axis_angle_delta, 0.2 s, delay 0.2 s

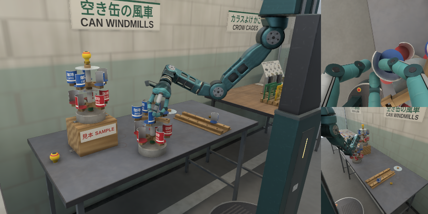R 310 492 253, -15 48 -86, 74 -53 -42, 15, tips 0 -16 152, 15 8 152, -13 7 152. Base. Camera -562 1093 643, 77 -56 -32, -58 -81 2

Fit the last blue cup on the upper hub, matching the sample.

position: 0.1 0.0 2.3; gripper: 1.5; thumb: 0.0 0.0 0.0; index: -0.1 0.0 0.0; middle: 0.0 0.0 0.0
base: 0.0 0.0 0.0
